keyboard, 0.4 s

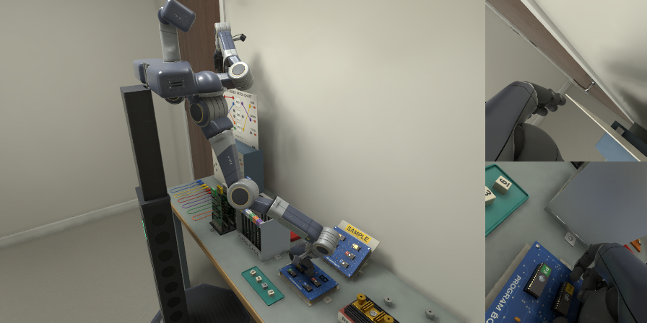R 177 821 893, 8 99 8, -53 -3 85, 29, tips 16 16 107, 16 78 108, 6 44 73, -10 41 64, -21 39 57. L -100 201 1667, 0 100 0, 19 0 -98, 96, tips 15 12 123, 21 -106 124, 4 -106 125, -13 -107 122, -28 -104 102. Base. Camera 846, -2 39 92, 100 5 0

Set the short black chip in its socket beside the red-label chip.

R> d3 r15 w4 ring 0 0 1 little 0 0 1
